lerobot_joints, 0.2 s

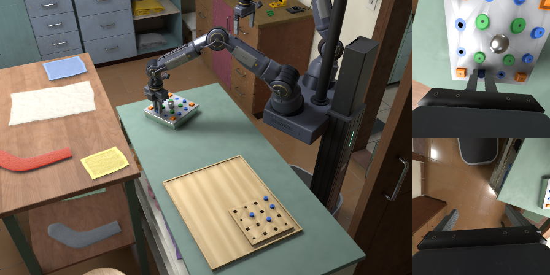R joints -33 32 5 75 -19 86 41, 447 -1 308, 0 0 -100, 0 100 0, 110. L joints 15 54 -42 57 19 64 50, 523 539 55, 0 0 -100, -99 -10 0, 15. Torso joints 561. Base. Camera -692 1521 1157, 52 -57 -64, -74 -67 -1
{"right_j1.pos": -33.1, "right_j2.pos": 32.1, "right_j3.pos": 5.3, "right_j4.pos": 75.1, "right_j5.pos": -18.6, "right_j6.pos": 85.9, "right_j7.pos": 41.3, "right_grip.pos": 100, "left_j1.pos": 15.3, "left_j2.pos": 54.0, "left_j3.pos": -41.8, "left_j4.pos": 56.9, "left_j5.pos": 19.2, "left_j6.pos": 64.4, "left_j7.pos": 50.2, "left_grip.pos": 14, "t1.pos": 561.3, "forward.pos": 0.0, "left.pos": 0.0, "turn_left.pos": 0.0}

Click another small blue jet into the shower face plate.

{"right_j1.pos": -33.1, "right_j2.pos": 31.9, "right_j3.pos": 5.3, "right_j4.pos": 75.4, "right_j5.pos": -18.6, "right_j6.pos": 85.8, "right_j7.pos": 41.4, "right_grip.pos": 100, "left_j1.pos": 15.4, "left_j2.pos": 53.9, "left_j3.pos": -41.8, "left_j4.pos": 56.7, "left_j5.pos": 19.2, "left_j6.pos": 64.7, "left_j7.pos": 50.2, "left_grip.pos": 24, "t1.pos": 561.9, "forward.pos": 0.0, "left.pos": 0.0, "turn_left.pos": 0.0}
